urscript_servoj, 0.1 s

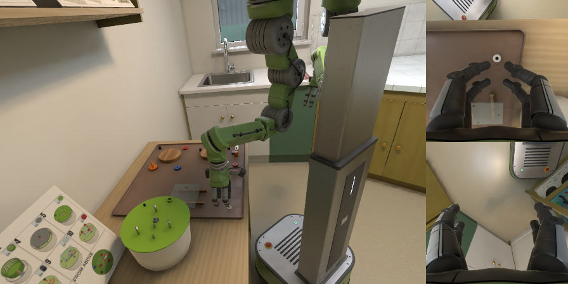R joints 48 -43 57 101 113 156 -25, 250 -384 138, 0 0 -100, 0 100 0, 126, tips 18 -74 147, 18 74 147, -18 74 147, -18 -74 147. L joints 93 -36 41 98 133 130 -5, 67 457 48, 0 0 -100, -70 72 0, 23, tips 18 20 147, 18 -19 147, -18 -19 147, -18 19 147. Torso joints 830. Base. Camera -460 796 647, 74 -46 -49, -58 -81 -12
servoj([0.8331, -0.7476, 0.9987, 1.7701, 1.9703, 2.7255, -0.4335]) # right
rq_move(0) # right
set_thumb([0.018, -0.074, 0.147]) # right
set_index([0.018, 0.074, 0.147]) # right
set_middle([-0.018, 0.074, 0.147]) # right
set_ring([-0.018, -0.074, 0.147]) # right
servoj([1.6220, -0.6206, 0.7181, 1.7036, 2.3254, 2.2638, -0.0954]) # left
rq_move(209) # left
set_thumb([0.018, 0.020, 0.147]) # left
set_index([0.018, -0.019, 0.147]) # left
set_middle([-0.018, -0.019, 0.147]) # left
set_ring([-0.018, 0.019, 0.147]) # left
set_torso([0.830])
set_base([0.000, 0.000, 0.0000])

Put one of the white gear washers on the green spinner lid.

servoj([1.6257, -0.6040, 0.6792, 1.6939, 2.3588, 2.2118, -0.0657]) # left
set_middle([-0.018, -0.020, 0.147]) # left
set_ring([-0.018, 0.020, 0.147]) # left
set_base([0.000, 0.000, -0.0001])
